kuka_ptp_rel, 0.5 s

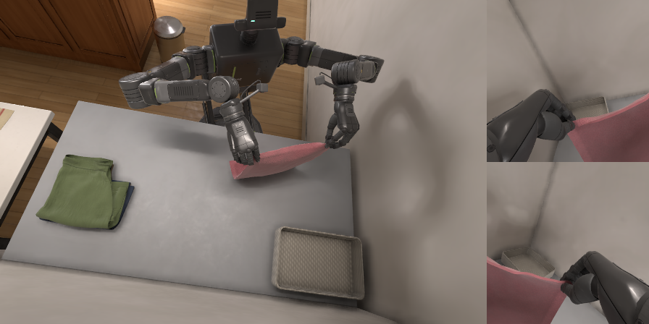R joints 128 43 -82 101 -108 72 -113, 576 -129 382, 37 27 -89, 93 -3 37, 0, tips 15 41 124, 22 52 126, 2 49 124, -13 47 122, -27 49 109. L joints 122 42 -73 101 68 -77 66, 576 129 381, 37 -26 -89, -93 -3 -38, 0, tips 15 -41 124, 22 -51 126, 3 -51 126, -12 -47 122, -28 -49 109. Torso joints 190. Base. Camera 813 -310 1039, -33 20 -92, 25 96 12

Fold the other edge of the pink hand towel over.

R: PTP_REL {A1 -0.04, A2 -0.19, A3 0.01, A4 -0.40, A5 0.02, A6 -0.07, A7 -0.21}
L: PTP_REL {A1 -0.10, A2 0.05, A3 0.03, A4 -0.23, A5 0.01, A6 0.13, A7 -0.28}
